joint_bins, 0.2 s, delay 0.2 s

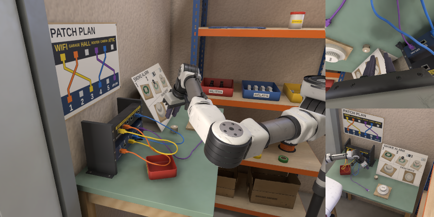R joints -51 88 75 118 -81 -81 -31, 745 -104 1033, 37 -26 -89, 57 82 0, 24. Torso joints 669. Camera 476 733 1407, 32 -87 -37, -94 -35 0

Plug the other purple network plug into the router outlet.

126 120 129 134 114 128 168 57 128
